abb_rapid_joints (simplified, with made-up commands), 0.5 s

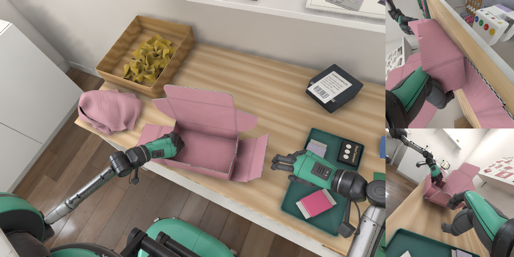R joints 30 36 -6 77 103 -91 -81, 500 -240 87, 6 50 -87, 10 86 50, 45, tips 15 17 124, 24 77 125, 6 77 125, -10 40 66, -21 39 60. L joints -6 28 -18 123 17 -33 -71, 487 140 37, 85 22 -47, -22 97 5, 0, tips 16 -39 107, 19 -53 107, 6 -45 62, -10 -43 56, -22 -42 51. Torso joints 231. Base. Camera 273 -211 776, 31 36 -88, 46 -87 -19
T_ROB_R: MoveAbsJ [30.5,36.1,-5.6,76.6,102.7,-90.5,-81.2], v10, fine, tool0;
T_ROB_R: g_MoveTo 45.3;
T_ROB_R: Set_thumb [15.1,16.9,124.3];
T_ROB_R: Set_index [23.5,77.4,125.5];
T_ROB_R: Set_middle [6.3,76.9,125.0];
T_ROB_R: Set_ring [-9.7,40.4,66.2];
T_ROB_R: Set_little [-21.3,39.1,60.0];
T_ROB_L: MoveAbsJ [-6.3,27.9,-17.7,122.5,17.3,-32.7,-70.5], v10, fine, tool0;
T_ROB_L: g_MoveTo 0.0;
T_ROB_L: Set_thumb [16.4,-39.1,106.9];
T_ROB_L: Set_index [19.3,-52.9,107.2];
T_ROB_L: Set_middle [6.5,-45.5,62.3];
T_ROB_L: Set_ring [-9.7,-43.5,56.3];
T_ROB_L: Set_little [-21.9,-42.0,51.0];
Set_torso [231.1];
Set_base [0.0,0.0,0.0];

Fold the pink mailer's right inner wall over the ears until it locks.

T_ROB_R: MoveAbsJ [34.3,31.6,-10.9,79.0,100.6,-91.2,-78.4], v150, fine, tool0;
T_ROB_R: g_MoveTo 47.2;
T_ROB_R: Set_thumb [15.1,16.3,124.3];
T_ROB_R: Set_index [23.5,77.8,125.5];
T_ROB_R: Set_middle [6.3,77.6,124.9];
T_ROB_R: Set_ring [-9.6,40.4,66.5];
T_ROB_R: Set_little [-21.0,39.0,60.4];
T_ROB_L: MoveAbsJ [-7.3,27.4,-17.9,121.3,15.7,-29.4,-71.4], v20, fine, tool0;
T_ROB_L: Set_thumb [21.2,-60.8,90.6];
T_ROB_L: Set_index [23.2,-34.7,93.6];
T_ROB_L: Set_ring [-9.8,-43.6,56.1];
T_ROB_L: Set_little [-21.6,-42.0,50.9];
Set_base [-0.1,0.1,0.0];
